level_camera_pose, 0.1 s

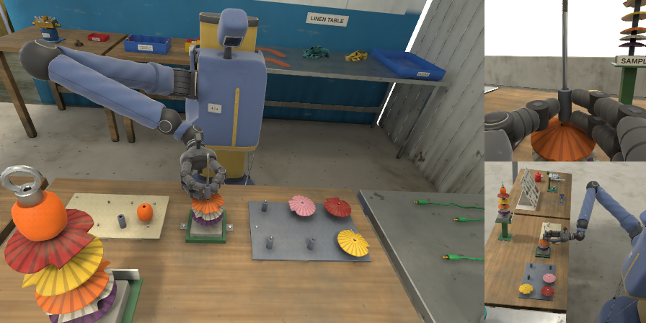R -53 507 545, 28 1 -96, -96 6 -28, 12, tips 0 -18 176, 15 16 177, -15 17 178. Base. Camera 655, 5 60 80, 100 -9 0
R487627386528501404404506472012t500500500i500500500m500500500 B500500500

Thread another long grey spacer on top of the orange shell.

R487627386528501404404506472000t500508496i500494498m500493497
